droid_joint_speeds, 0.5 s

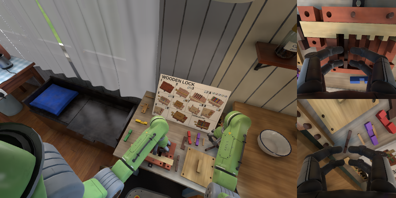R joints 12 14 -6 101 126 138 65, 480 -289 898, 2 -4 -100, 64 77 -2, 11, tips 18 -16 129, 18 12 128, -18 12 128, -18 -12 128. L joints -26 -14 34 77 44 -118 -31, 398 23 847, -2 -8 -100, 12 99 -8, 14, tips 18 15 131, 18 -15 131, -18 -15 130, -18 15 131. Torso joints 820. Base. Camera 107 18 1661, 61 15 -78, 24 -97 0

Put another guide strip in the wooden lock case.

[0.02, 0.04, -0.08, -0.16, 0.23, -0.24, 0.64, 0.88, 0.000, -0.001, 0.004, 0.000, 0.009, 0.004, 0.000, 0.009, 0.004, 0.000, -0.009, 0.007, -0.01, -0.04, 0.13, 0.03, 0.02, -0.22, 0.13, 0.89, 0.000, 0.000, 0.000, 0.000, 0.000, 0.000, 0.000, 0.000, 0.000, 0.000, 0.000, 0.000, 0.000, 0.000, 0.000, 0.000]
